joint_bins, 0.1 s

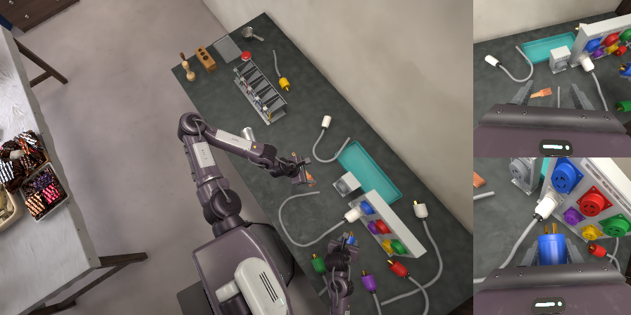R joints 12 39 -53 115 -12 -64 25, 452 -73 167, 57 13 -81, 65 -67 36, 49. L joints 57 89 -85 134 -24 -28 92, 444 244 279, 63 -23 -75, -34 -94 0, 74. Torso joints 899. Base. Camera 170 75 1393, 2 33 -94, 89 -44 -13

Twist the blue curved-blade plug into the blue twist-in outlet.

154 124 93 123 159 113 132 90 128 128 128 128 128 128 128 171 128 128 128 128
